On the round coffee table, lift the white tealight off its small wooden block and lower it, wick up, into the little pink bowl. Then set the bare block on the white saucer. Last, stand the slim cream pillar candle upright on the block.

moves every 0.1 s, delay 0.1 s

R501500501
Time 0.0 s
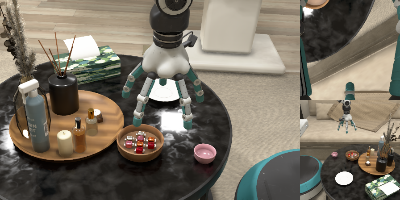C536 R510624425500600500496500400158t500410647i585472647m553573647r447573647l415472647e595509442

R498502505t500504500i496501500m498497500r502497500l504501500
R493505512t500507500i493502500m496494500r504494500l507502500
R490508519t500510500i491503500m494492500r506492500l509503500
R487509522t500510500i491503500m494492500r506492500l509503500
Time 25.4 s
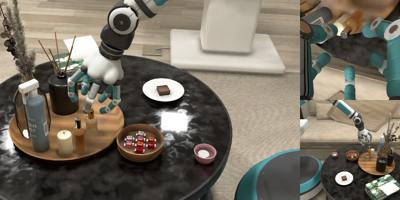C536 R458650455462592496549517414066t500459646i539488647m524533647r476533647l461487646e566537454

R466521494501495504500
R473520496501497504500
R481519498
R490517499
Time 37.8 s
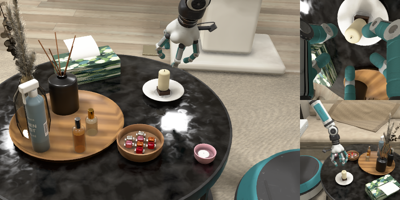C536 R527647528485593533438517424066t500459647i538487647m524533646r476533646l461487647e595512476

R513490490
R507495495
hold
hold
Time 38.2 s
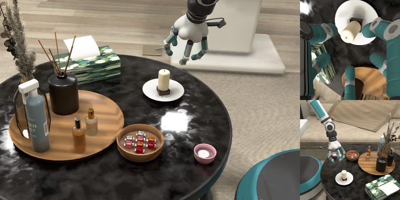C536 R531644525485593533438517424066t500459647i538487647m524533646r476533646l461487647e598509474

hold
R501501500
hold
hold
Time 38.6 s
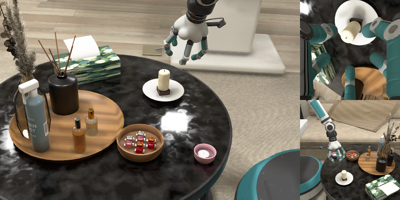C536 R531644525485593533438517424066t500459647i538487647m524533646r476533646l461487647e598509474

hold
hold
hold
hold
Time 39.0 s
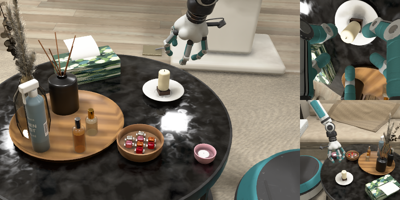C536 R531644525485593533438517424066t500459647i538487647m524533646r476533646l461487647e598509474

done
